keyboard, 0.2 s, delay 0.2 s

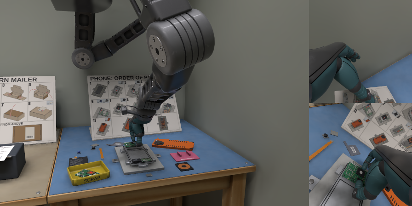R -69 334 862, -1 100 0, -33 -1 94, 18, tips 17 24 107, 17 69 107, 7 45 63, -10 43 56. L 98 39 1106, 0 100 0, -95 0 -30, 96, tips 15 12 123, 21 -106 124, 4 -106 125, -13 -107 122. Base. Camera 368, 0 20 98, 100 -1 0

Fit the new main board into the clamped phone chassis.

R> x15
